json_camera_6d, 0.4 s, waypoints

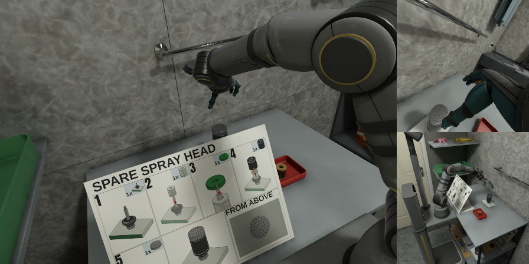R 74 -105 726, -10 55 83, 74 -52 43, 81, tips 13 -11 103, 18 89 104, 3 89 106. Base. Camera 575, -10 -83 -55
{"arm": {"position": [0.074, -0.105, 0.726], "rotation": [-0.666, -0.657, 0.354, 0.740, -0.518, 0.430], "gripper": 0.081, "thumb": [0.013, -0.011, 0.103], "index": [0.018, 0.089, 0.104], "middle": [0.003, 0.089, 0.106]}, "base": [0.000, 0.000, 0.000]}

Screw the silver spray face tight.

{"done": true}
